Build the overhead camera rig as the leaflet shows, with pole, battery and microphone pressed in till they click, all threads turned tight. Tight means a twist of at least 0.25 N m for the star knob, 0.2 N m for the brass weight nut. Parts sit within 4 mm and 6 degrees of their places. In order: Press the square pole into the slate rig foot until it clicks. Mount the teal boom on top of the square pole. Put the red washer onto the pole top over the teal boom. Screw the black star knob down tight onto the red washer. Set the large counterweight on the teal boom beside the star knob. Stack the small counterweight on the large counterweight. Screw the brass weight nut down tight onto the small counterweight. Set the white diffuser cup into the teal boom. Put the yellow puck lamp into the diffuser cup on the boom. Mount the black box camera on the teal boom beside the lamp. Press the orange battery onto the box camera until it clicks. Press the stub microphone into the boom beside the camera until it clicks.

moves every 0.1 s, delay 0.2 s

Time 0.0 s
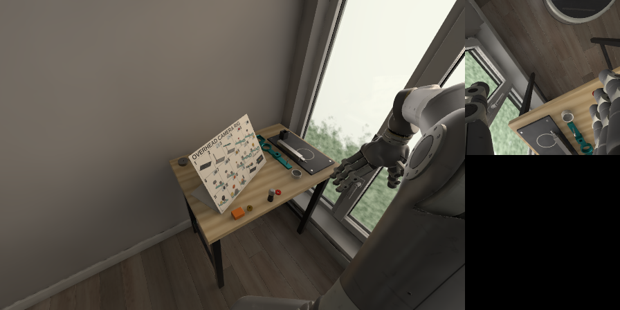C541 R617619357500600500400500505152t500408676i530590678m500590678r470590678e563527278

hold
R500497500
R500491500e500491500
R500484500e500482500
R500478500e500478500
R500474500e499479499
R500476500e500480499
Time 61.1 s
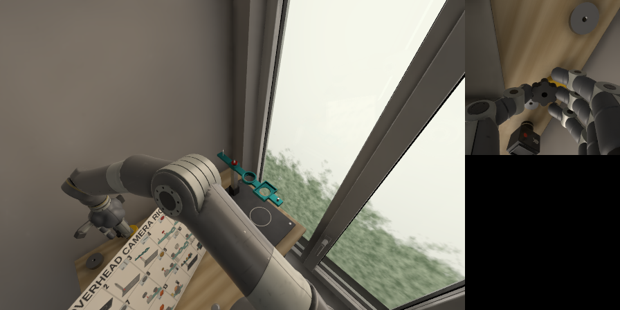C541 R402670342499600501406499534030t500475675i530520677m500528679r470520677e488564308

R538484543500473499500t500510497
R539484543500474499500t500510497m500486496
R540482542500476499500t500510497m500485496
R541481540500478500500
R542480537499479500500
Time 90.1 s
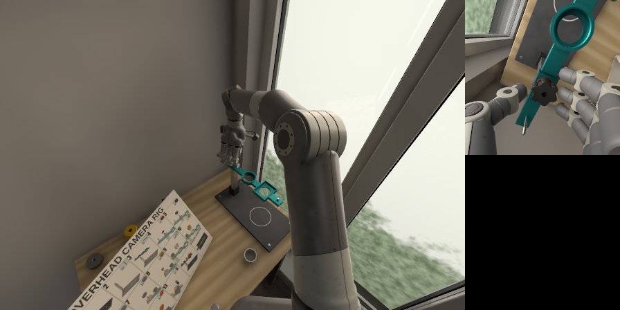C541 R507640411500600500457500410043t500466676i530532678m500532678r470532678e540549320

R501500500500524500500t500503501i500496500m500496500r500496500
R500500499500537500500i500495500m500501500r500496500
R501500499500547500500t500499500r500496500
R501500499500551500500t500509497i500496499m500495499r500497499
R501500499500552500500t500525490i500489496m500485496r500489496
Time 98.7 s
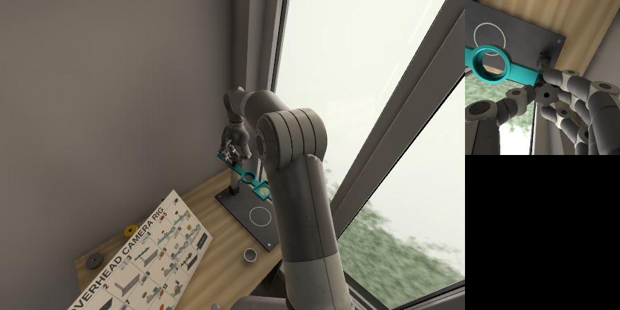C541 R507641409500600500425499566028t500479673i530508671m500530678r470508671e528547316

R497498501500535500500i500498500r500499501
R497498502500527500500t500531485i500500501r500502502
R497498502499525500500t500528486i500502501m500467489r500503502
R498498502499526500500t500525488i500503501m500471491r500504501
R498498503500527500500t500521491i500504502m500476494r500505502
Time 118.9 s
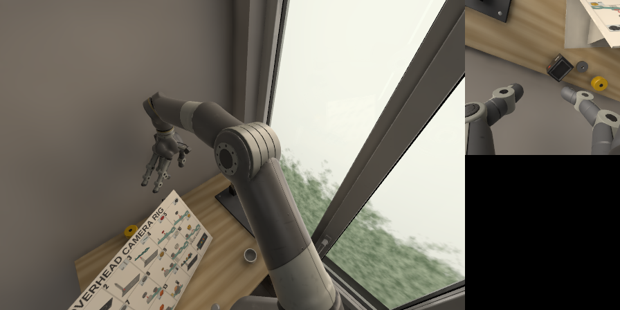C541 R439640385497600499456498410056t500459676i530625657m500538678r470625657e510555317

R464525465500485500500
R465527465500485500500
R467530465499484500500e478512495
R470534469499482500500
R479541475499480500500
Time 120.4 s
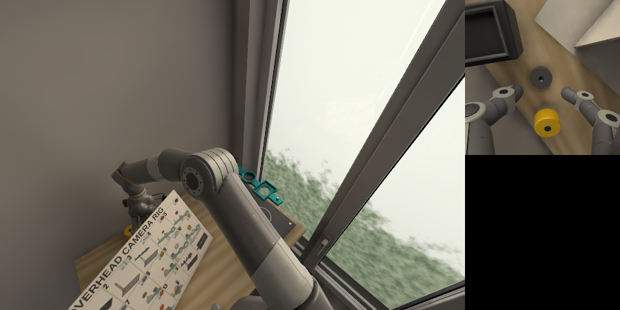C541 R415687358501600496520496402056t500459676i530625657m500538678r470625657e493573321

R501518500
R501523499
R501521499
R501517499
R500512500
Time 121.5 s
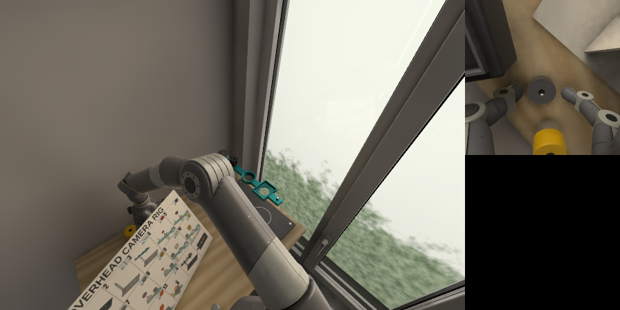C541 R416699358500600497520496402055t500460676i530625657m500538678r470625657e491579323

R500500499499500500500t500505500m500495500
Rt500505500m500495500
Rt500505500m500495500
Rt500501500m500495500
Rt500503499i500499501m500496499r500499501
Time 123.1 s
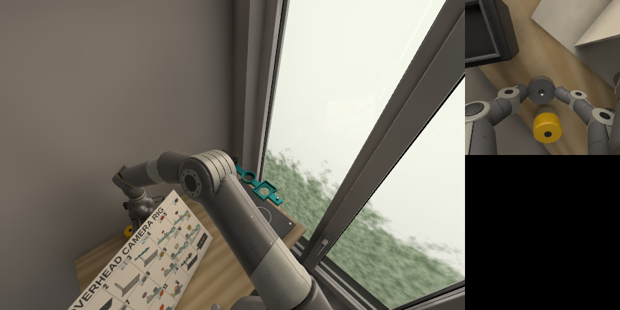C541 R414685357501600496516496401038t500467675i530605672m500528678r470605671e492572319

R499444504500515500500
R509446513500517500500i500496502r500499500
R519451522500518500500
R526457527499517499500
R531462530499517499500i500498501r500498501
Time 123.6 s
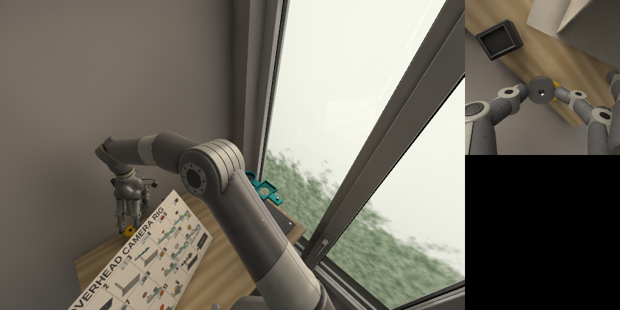C541 R416656361499600497488496401038t500467675i530597675m500528678r470599675e498561314

R534465531500516500500
R537467531500516500500
R539470531500515500500
R541474531500514499500
R543476530500514499500
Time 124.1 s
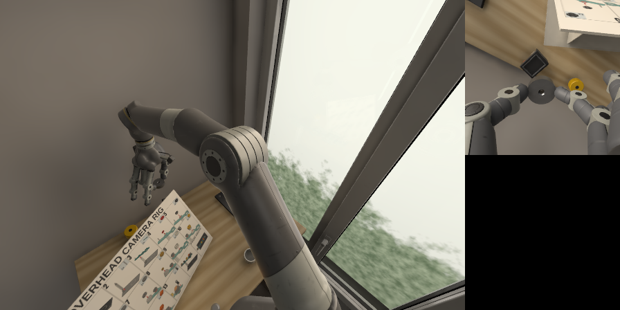C541 R432638376498600496461496408038t500467675i530595676m500528678r470597676e506555314

R545481529500513500500
R548485529500511500500
R550488528500510499500
R549491529500509499500
R548494531500508500500
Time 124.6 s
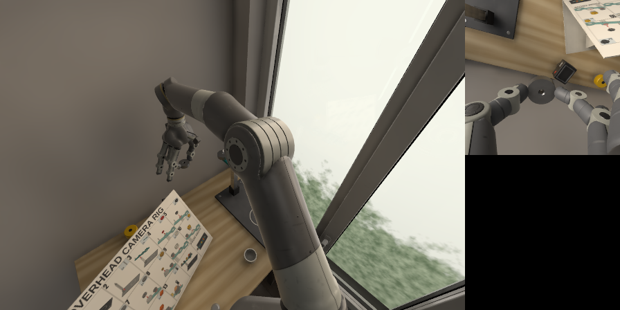C541 R457628393497600497440496420038t500467675i530595676m500528678r470597676e517551316

R546496534500508500500
R544497537500507500500
R540499540500507499500
R534506540500506499500
R528513537501505500500
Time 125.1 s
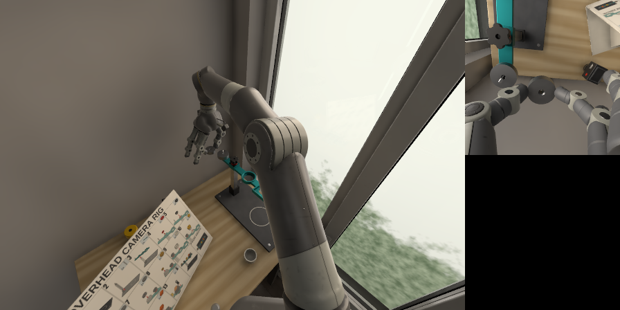C541 R484625414497600497427495431038t500467675i530595676m500528678r470597676e526557326

R517518524501503500500
R508518511
R501510503
R500502501
hold
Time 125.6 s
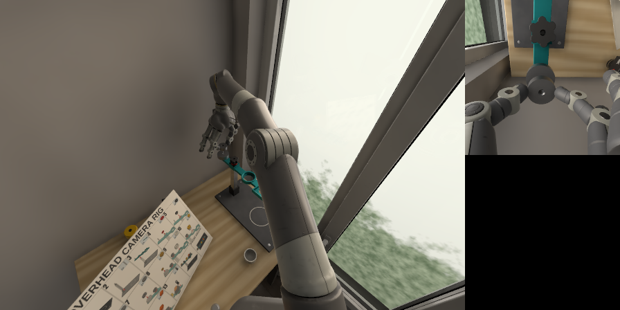C541 R492633426497600497424496435038t500467675i530595676m500528678r470597676e528568334

hold
R499500499
R499502500499500501500
R500503500
R500504500
R500503499
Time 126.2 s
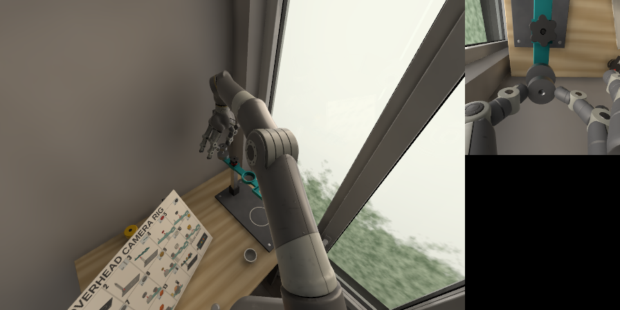C541 R492634426496600497424495435038t500467675i530595676m500528678r470597676e528569335

R500504500
R500505500
R500505500
R500503500
R501504500
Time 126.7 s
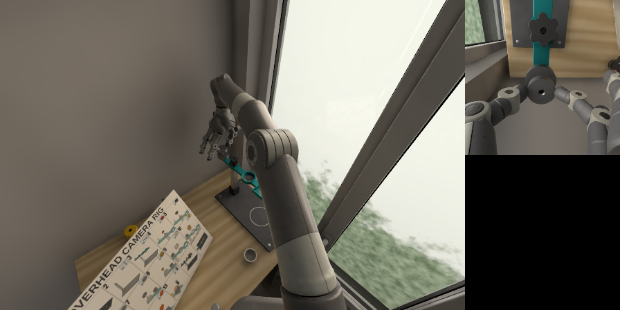C541 R492636426496600497424495435038t500467675i530595676m500528678r470597676e528569335

R501505500
R500504500
R500503499
R500504499
R500504500
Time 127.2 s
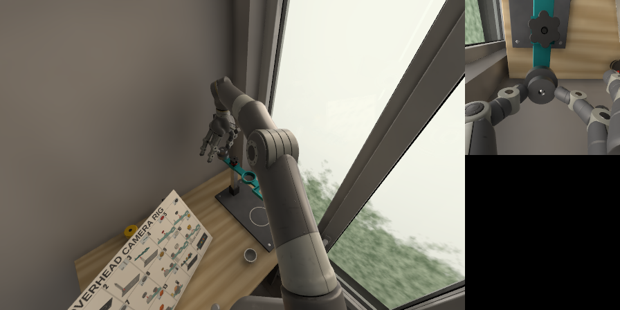C541 R492639426496600497424495435038t500467675i530595676m500528678r470597676e528569335

R500504500
R500504500
hold
hold
R501501500t500515496i500499500m500483495r500499500
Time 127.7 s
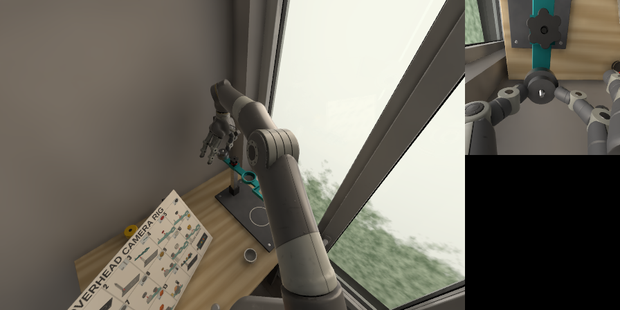C541 R492641426496600497424495435038t500467675i530595676m500528678r470597676e528569335

Rt500505501m500491498r500498500
Rt500482507i500498501m500509504r500497501
Rt500455506i500497502m500545505r500496502
Rt500445500m500556501r500496502
Rt500454494i500497501m500540499
Rt500476494m500523495
Rt500488495m500513496
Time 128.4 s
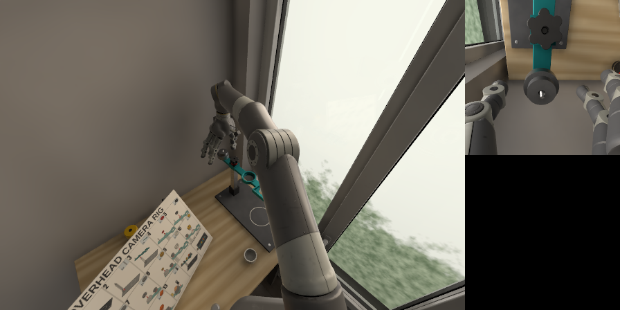C541 R492642426496600497424495435124t500426682i530592678m500573683r470592678e528569335

Rt500493497
R500498499t500500498i500496500m500500498r500495500
R500491498t500510499i500488500m500490499r500487500
R499483496500502500500t500511500m500489500
R498476489500505500500t500511499i500490499m500489499r500489499
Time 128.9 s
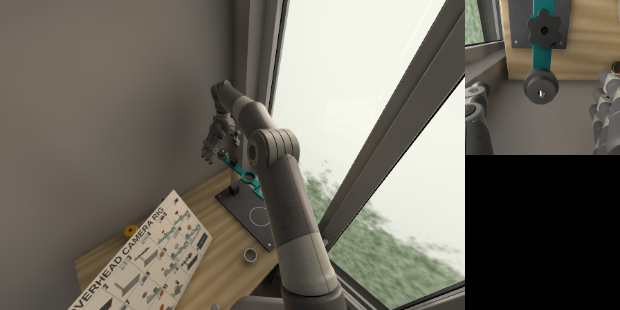C541 R492640426496600497424495435149t500412676i530585679m500584679r470585679e528568335

R497474480500508500500t500508500i500490500m500489500r500489500
R496478467500512500500t500507500i500489500m500489500r500488500
R495484459500515500500t500506500i500488500m500488500r500488500
R494490452500518500500t500506500i500489500m500489500r500488500
R493496445499521499500t500507500i500489500m500489500r500488500
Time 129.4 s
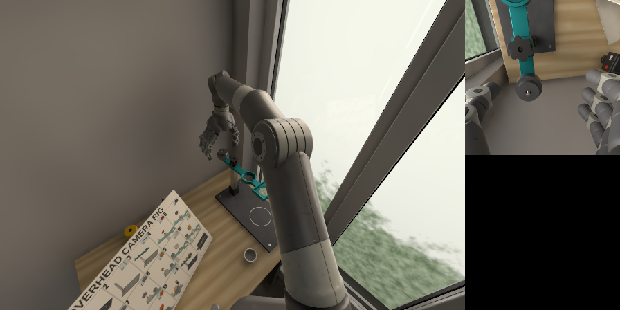C541 R490629412496600498413495450118t500425676i530568678m500567678r470567678e531552322

R493501441499522499500t500508499i500488500m500488500r500488500e500465451
R492505440499522500500t500509499i500488500m500488500r500488500
R492509441499523500500t500510500i500488500m500488500r500488500
R493512442499523499500t500510500i500488500m500488500r500488500
R493513442499522499500t500511500i500488500m500488500r500488500
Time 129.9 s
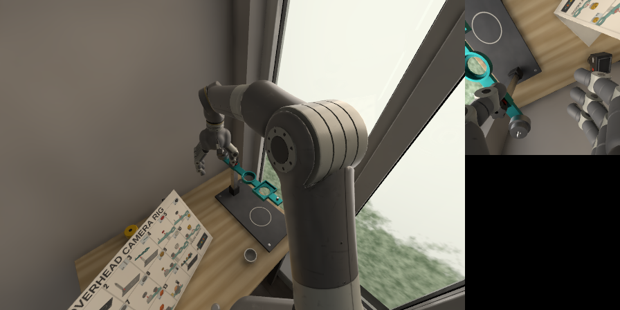C541 R487629384495600500401495486093t500435676i530552678m500551678r470551678e532536301

R492514442499522499500t500511500i500488500m500488500r500488500
R492516443499522499500t500511500i500488500m500488500r500488500
R492517444499522500500t500512500i500489500m500489500r500494500
R491518444499522500500t500512500i500494500m500495500r500495500
R492518444499522499500t500512500i500495500m500496500r500496500
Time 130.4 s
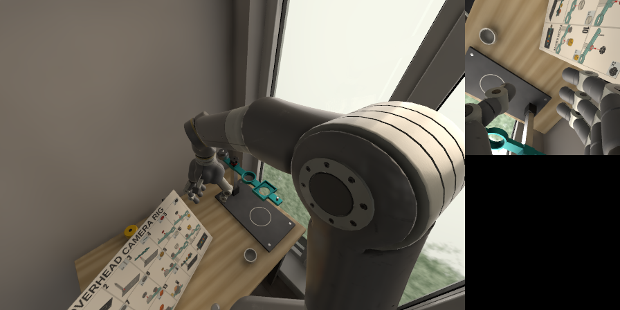C541 R483638352497600502404497528061t500449676i530535678m500534678r470533678e535527278

R491520445498522499500t500512500
R491521445498522500500t500508500i500499500m500499500r500499500
R491522446499521500500t500510498i500494499m500494499r500494499
R491522446499521500500t500503500i500500499m500499500r500499500
R491523446499522500500t500509498i500496499m500496499r500496499
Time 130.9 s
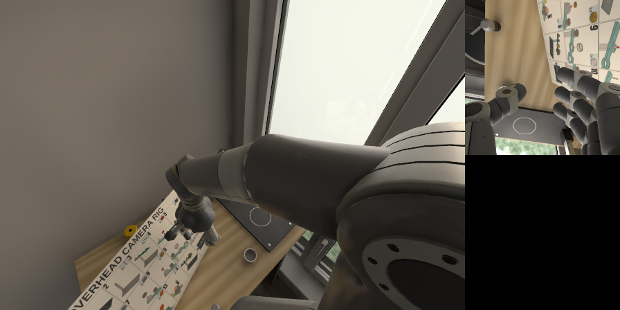C541 R478650318499600502427498568040t500465676i530528678m500528678r470528678e539524263

R491524447499522500500t500502500i500502500m500502500r500502500
R490526447499521500500
R490528448499521500500t500499501
R491528450499520500500
R491528453499519501500m500501500
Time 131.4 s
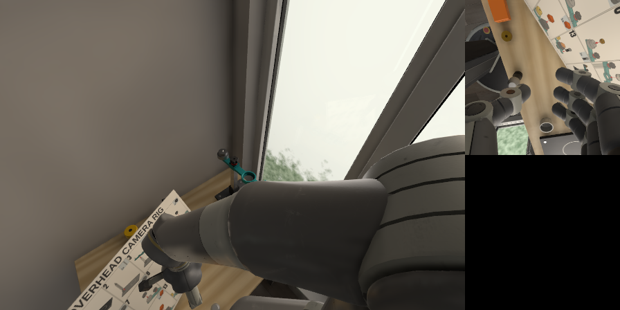C541 R473664288500600502460499592034t500470675i530528678m500527678r470528678e537524261

R492526460499517501500
R494522470498513501500
R496517480499509501500
R498514486499506500500
R498514489499504500500
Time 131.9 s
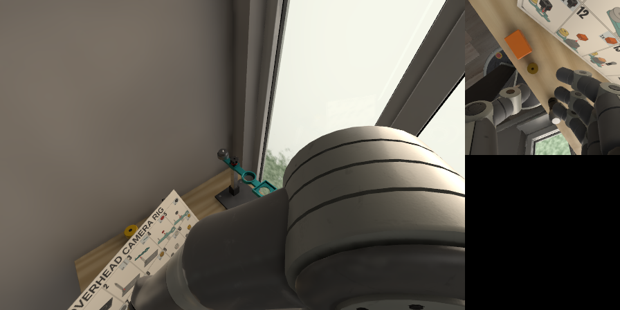C541 R470677269500600501487499599036t500469676i530528678m500528678r470528678e526527266

R498515491500504501500
R499515493500503501500
R499515495500502500500
R500512497
hold
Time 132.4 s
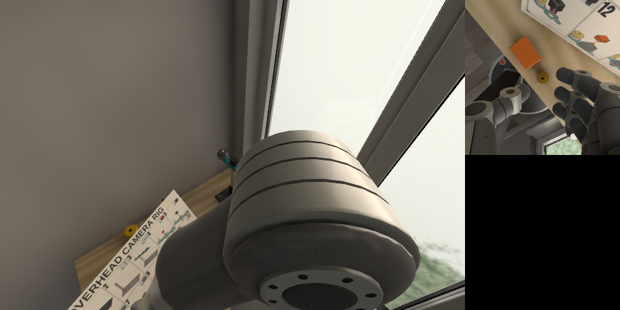C541 R469685264500600500493500600036t500469676i530528678m500528678r470528678e518529268

R501501500
hold
hold
R500509500
R502518500
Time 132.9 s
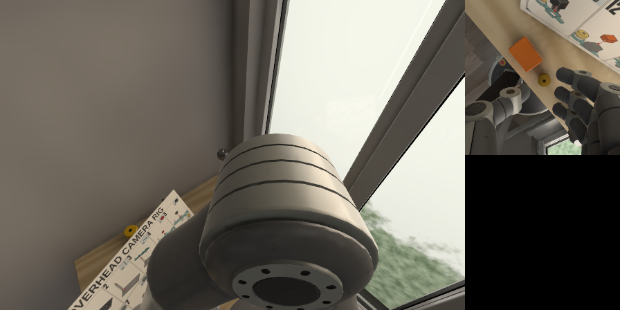C541 R469687264500600500493500600036t500469676i530528678m500528678r470528678e515530269

R502522501
R501521501
R501517500
R500513500
R500507500
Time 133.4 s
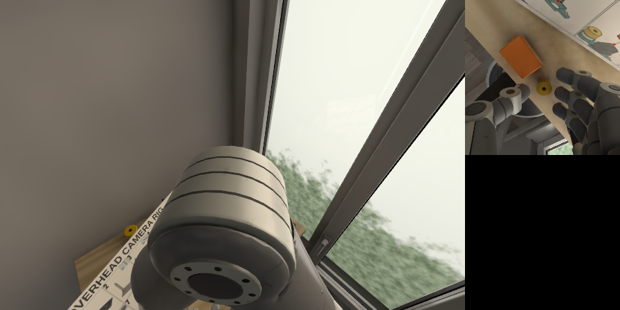C541 R470697264500600500493500600036t500469676i530528678m500528678r470528678e505535271

hold
hold
hold
Rt500508500i500493500m500492500r500493500
Rt500502499i500500501m500499500r500500501
Rt500508497i500497499m500497499r500497499
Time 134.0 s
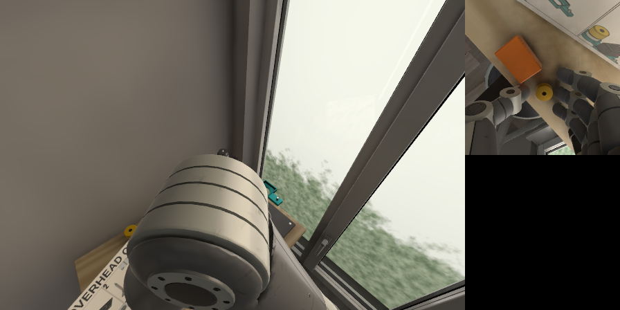C541 R470699264500600500493500600036t500469676i530528678m500528678r470528678e501537270

Rt500505500i500495500m500495500r500495500
Rt500503501i500495500m500496500r500495500
Rt500502502
Rt500498500i500496500m500502500r500496500
Rt500506498i500498499m500497499r500498499
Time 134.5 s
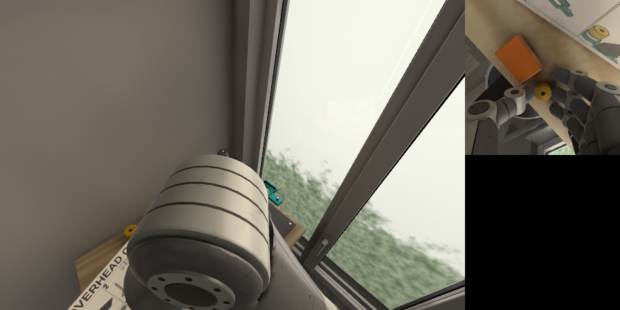C541 R470699264500600500493500600023t500476676i530521678m500523678r470522678e501537270

Rt500513495i500495498m500493498r500495498
Rt500520493i500492497m500488497r500492497
Rt500516494
Ri500494499m500485496r500494499
R500498500m500481494r500496499
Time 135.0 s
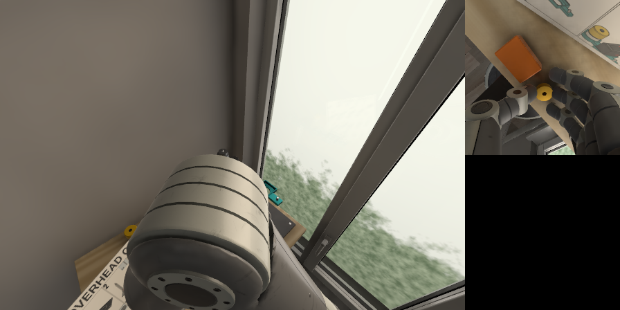C541 R470699264500600500493500600020t500481674i530516676m500524678r470516676e501537270

R500490501i500498500
R500480504499498500500t500512496i500498500m500480494
R499467512499495501500e537483500
R498459521500491500500e545481495
R498458529500487500500
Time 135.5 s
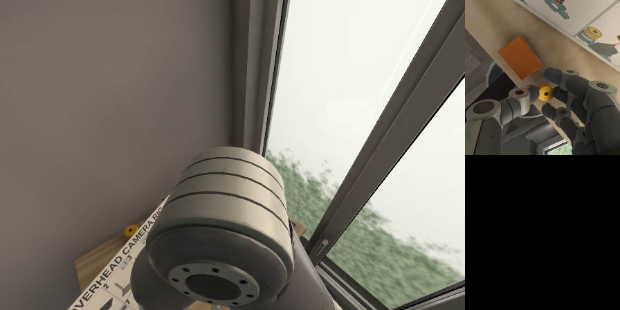C541 R470693266500600500491500600019t500483674i530510675m500526679r470510675e511532271

R498462538500484500500t500508497i500501500m500484495r500501501
R499465544500481499500t500506498i500502500r500502501
R501468547500480499500t500504499i500503501m500486496r500503502
R504470549500479500500t500503499i500503501
R506471552500477500500t500503499i500503501m500487496r500502501
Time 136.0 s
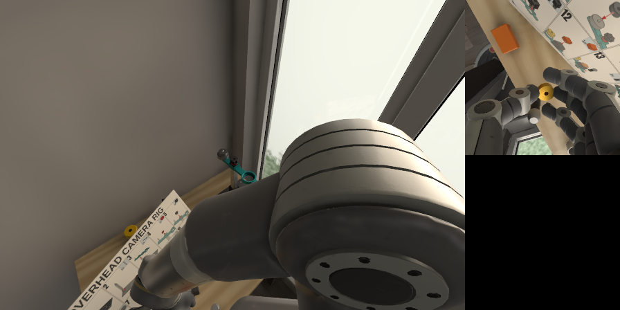C541 R469674282500600500467500594020t500483675i530510675m500526680r470511675e528526268

R508472553501476499500t500503499i500503501r500502500
R509473553501476499500r500502501
R510475553501476500500m500487496r500501500
R511476554500476500500t500507498i500499500m500487496
R511477555500476499500r500499499
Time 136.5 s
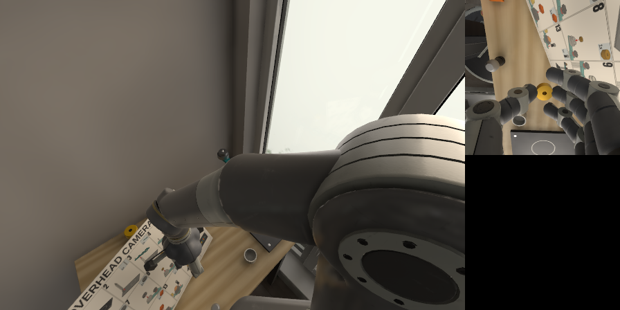C541 R472657310500600499430500572020t500480676i530514676m500524679r470514676e535525268

R511478555501475499500t500508497r500499500
R511479554501475500500
R511479554501475500500
R511480556501475500500t500506498i500501500m500489497r500501500
R510481556501475500500
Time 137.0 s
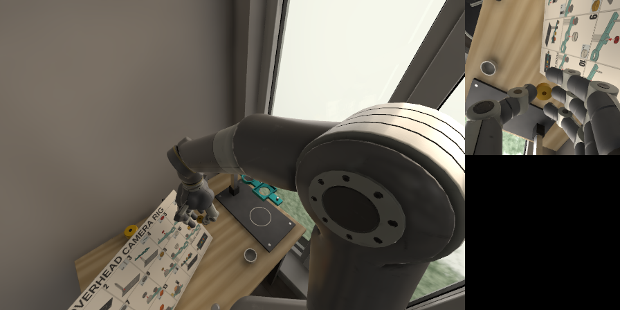C541 R478644344500600499404500528020t500480676i530513676m500523679r470513677e535528280

R511482555501475500500t500505498
R511483556501475500500m500488496
R511484556500475500500t500506498
R512485556500475500500t500508497i500499500m500487496r500499500
R512486557501475500500t500510497i500498500r500498500
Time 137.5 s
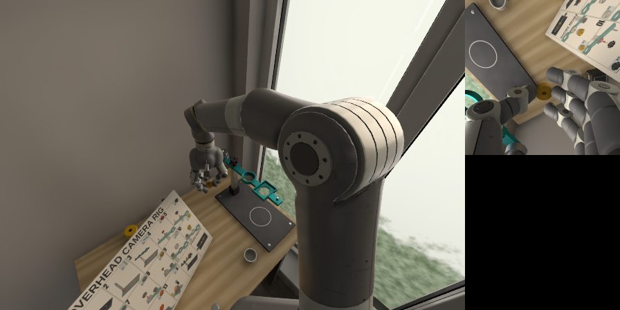C541 R484633375500600499402500481020t500479676i530514676m500523679r470514677e535535299

R511487557501475500500
R510489556501475500500t500509497i500499500
R509492554501476500500t500507498i500501500m500488496r500501500
R509498551501478500500t500504499i500502501m500490497
R508505547501481500500t500503499i500503501m500491497r500503501
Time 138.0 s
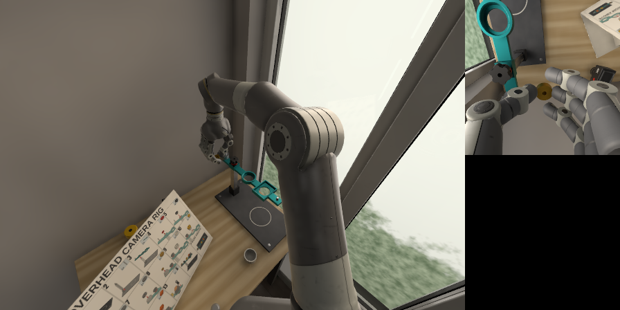C541 R490626406500600499422499438020t500480676i530512676m500523679r470512676e534551321

R506512540501484500500t500502499i500503501m500492498r500503501
R503517524501489500500t500502499m500493498r500503501
R501517511502495500500
R500509503t500505498m500492497r500501500
Rt500508497i500499499m500490497r500498499
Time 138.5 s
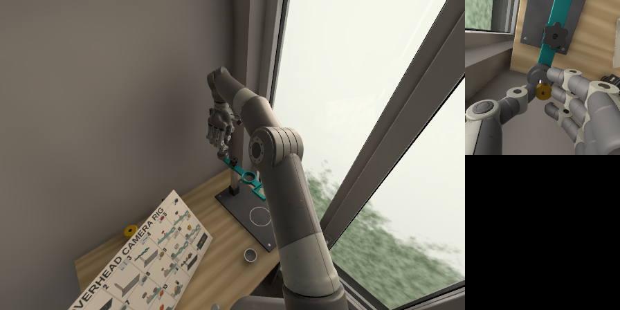C541 R493631425500600498442499418021t500478676i530515677m500523679r470515677e530568335

R499500500500500500500t500509497i500498499
Rt500510496i500497499m500489496r500497499
Rt500512496i500497499m500488496r500497499
R500500500500500501500t500511496
R500500500499500502500t500509497i500499500m500487496
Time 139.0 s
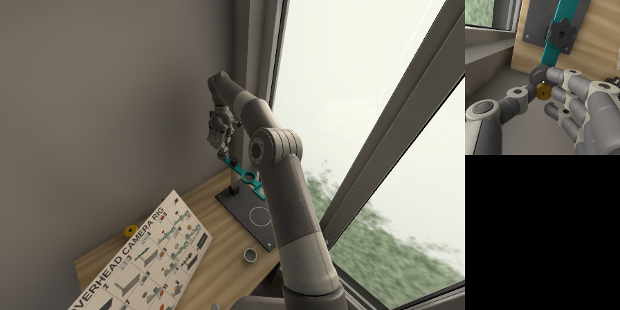C541 R493633427500600500443500418020t500480676i530513676m500523679r470514677e530568335

R501501500498500503500t500508497m500488496
R501502500498500504500t500507498i500501501r500501501
R501502499498500504500t500506498
R501502499t500505499m500489497
R500504500t500504499i500502500m500490497r500501500
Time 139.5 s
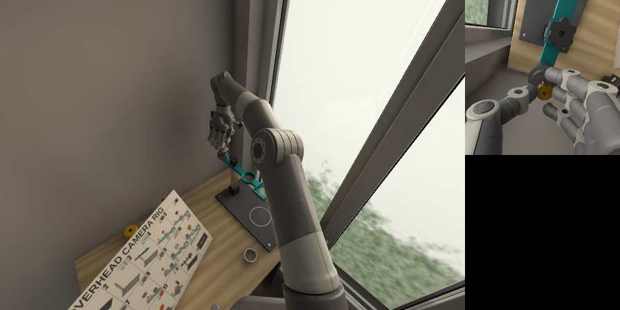C541 R493634427496600497443496418020t500481676i530512676m500524679r470512676e531569336

R500505500t500503499r500502500
R500505500t500502499i500503501m500492498
R500505500r500502501
R500504500t500504498i500501500m500491497
Rt500507498i500499500m500490497r500499500
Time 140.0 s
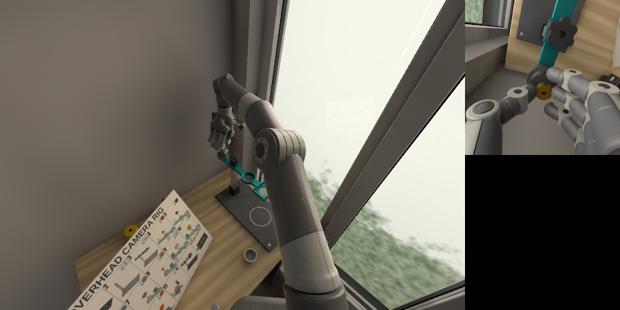C541 R493636427494600496443494418021t500479676i530515677m500523679r470515677e532570337

Rt500508497i500498499
Rt500509497i500497499m500488496r500497499
Ri500498499
R500500500501503499500
R500500500502514496500t500507498m500490497
R500500500502526494500i500501500r500501500
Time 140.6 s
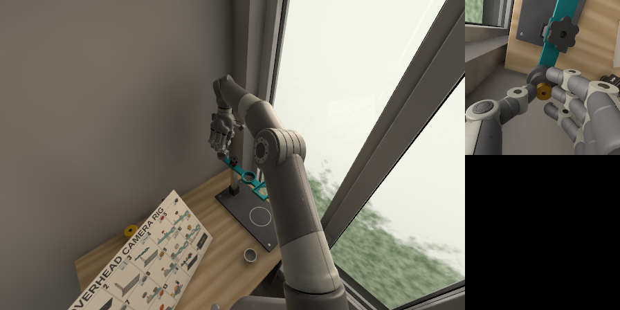C541 R493637427494600496444494418020t500480676i530513677m500523679r470514677e532570337

R500500500501538496500t500506498
R501501500501546498500
R501501499500548499500t500506498
R501500499500548500500
R501500499500549500500t500507498m500488496
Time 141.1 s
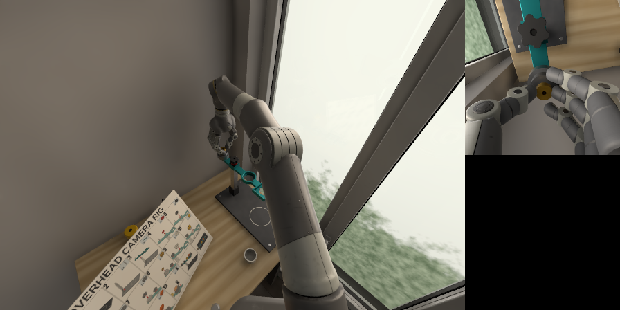C541 R493637426500600500405500469021t500480676i530514676m500523679r470514677e528567334

R500500499500549500500i500499500
R500500499500549500500r500499499
R500500498500550500500m500489497r500499500
R500500499499550500500
R499500499499550501500t500506498i500501500m500490497r500501500
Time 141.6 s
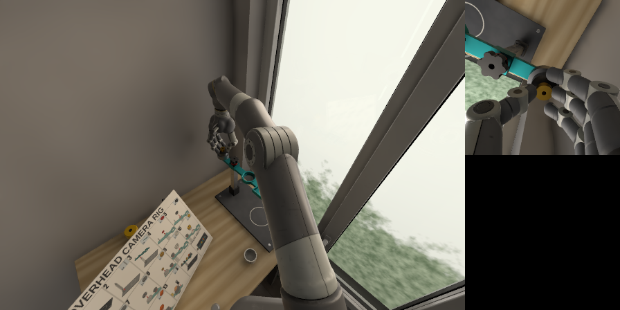C541 R493637426500600500419500558020t500480676i530513676m500523679r470514676e526565332

R499501499499550503500t500504498r500501500
R499500499499550504500t500503499i500502501m500491498r500502501
R500500499499549505500
R499500499500548505500t500506498i500500501m500488496r500499500
R499500498501547504500t500507497i500499499
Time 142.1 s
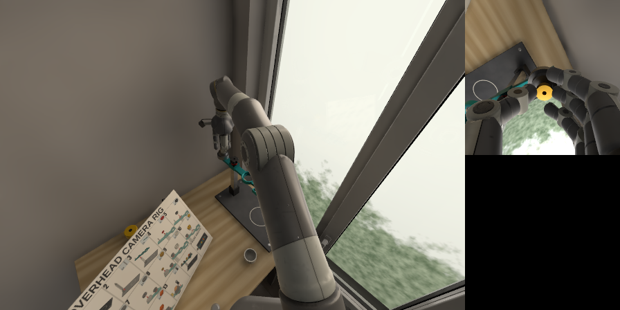C541 R492637425495600500501500600021t500479676i530514677m500523679r470515677e524563330

R498500499502547503500t500506498i500499500m500490497r500499500
R498500499501547502500t500505498
R498500500500547500500t500505498
R497500501498548499500
R497500501496551499500t500505499i500501500
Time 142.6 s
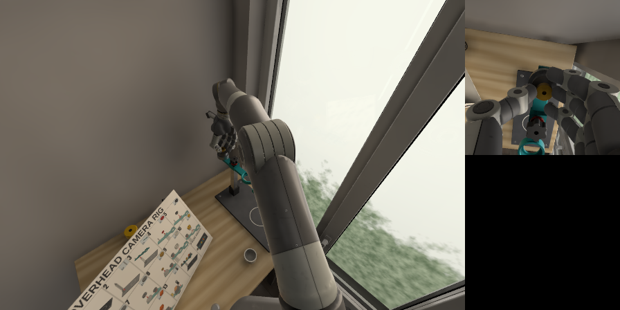C541 R492637425493599508580500561021t500479676i530514677m500523679r470514677e519558324

R498500502495554500500t500504499r500501500
R499500502494555500500
R499500502495555501500m500491498
R499500502497555502500t500504499
R500500502498555501500
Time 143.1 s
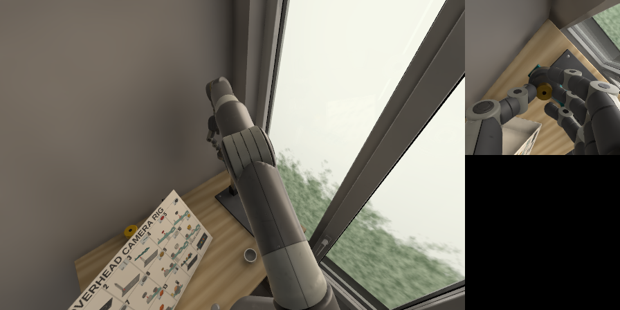C541 R492637426501600502594500465021t500479676i530515677m500523679r470515677e512567329

R500500502499554501500t500503499i500501500m500491497
R500501501500553500500r500501500
R501500500500553500500t500502499m500492497
R501500501500547500500t500501499i500501500m500493498
R501500501500537500500t500503499m500491498
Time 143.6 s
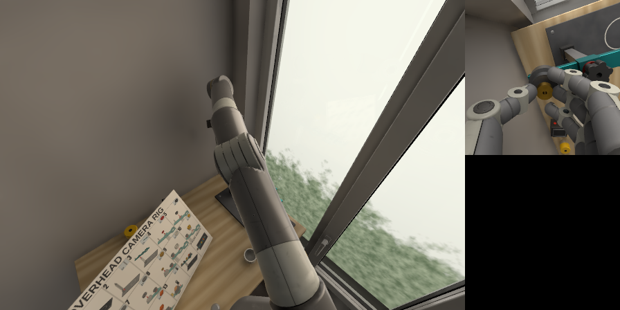C541 R492637427500600500517500401021t500479676i530516677m500524679r470516677e508571330

R500500500500524500500t500505498i500499500m500488497r500499500
Rt500508497i500497499m500487496r500497499
Rt500509497i500496499m500487496
hold
Rt500507498i500499500m500489497
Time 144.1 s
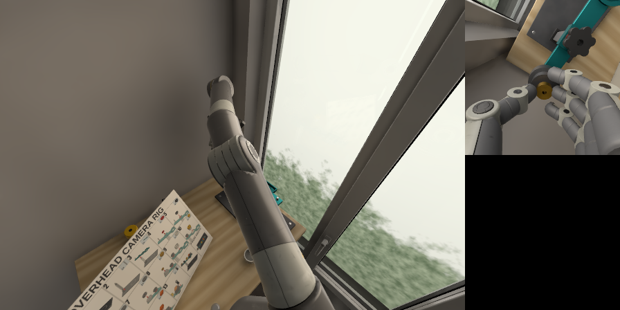C541 R493637427500600500469500405020t500480676i530515677m500524679r470515677e506572329

Rt500503499m500494498
Rt500499500i500501500m500499500r500501500
R500500501500493500500t500498500i500503500m500501500r500502500
R499501501500482500500t500497500i500504500m500502500r500504500
R499501500500469500500t500496499i500505500m500504499r500505500
R499500500500456500500t500492500i500510501m500507499r500510501
